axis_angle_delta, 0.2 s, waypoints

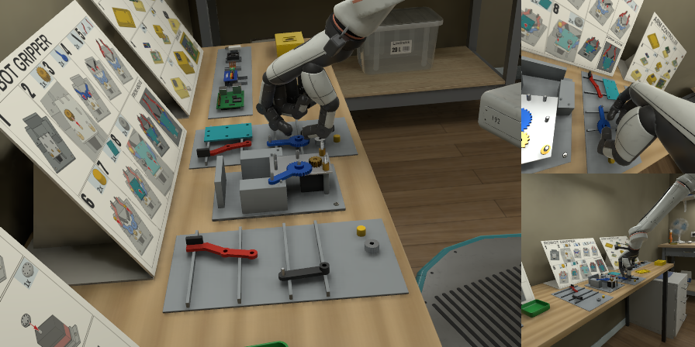R 566 -110 819, 0 0 -100, 58 -82 0, 7, tips 24 46 155, 26 87 157, 9 62 106, -14 57 93, -30 56 85. Camera 914 695 1255, -28 -82 -50, -93 36 -9

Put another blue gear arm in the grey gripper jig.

position: 0.1 0.0 -0.3; rotation: 0.23 -0.93 0.27 0.2; gripper: 0.7; thumb: 0.0 0.0 0.0; index: 0.0 0.0 0.0; middle: 0.0 0.0 0.0; ring: 0.0 0.0 0.0; little: 0.0 0.0 0.0
